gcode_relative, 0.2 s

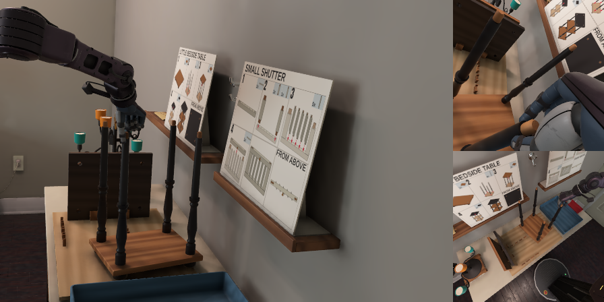R 492 -188 417, -1 -1 -100, 55 83 -1, 6, tips 11 26 104, 14 52 106, 5 37 56, -8 33 51, -17 33 46. Base. Camera 271 -1474 707, 36 91 -23, 93 -35 9

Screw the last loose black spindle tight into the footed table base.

G91 G1 X-0.2 Y0.3 Z-1.3 A0.4 B0.1 C-15.4 S0.0
M100 (thumb) 1.5 0.2 0.1
M100 (middle) 0.0 0.1 -1.5
M100 (ring) 0.1 -0.2 -2.0
M100 (little) 0.1 0.0 -1.0
